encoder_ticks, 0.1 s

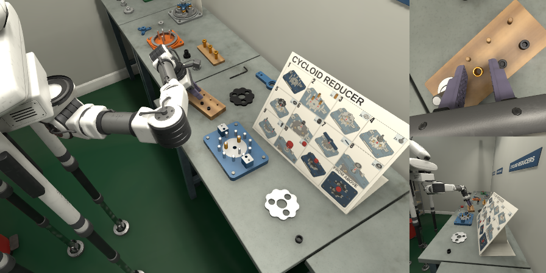R joints 50 100 -91 131 68 -86 -82, 694 75 51, 47 -12 -87, -25 -97 0, 31. Torso joints 595. Base. Camera 411 -754 846, 21 60 -77, 90 -42 -9
2611,3185,1012,3537,2819,1071,1116,31,595,0,0,2048

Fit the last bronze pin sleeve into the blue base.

2612,3185,1012,3537,2819,1071,1115,0,595,0,0,2048
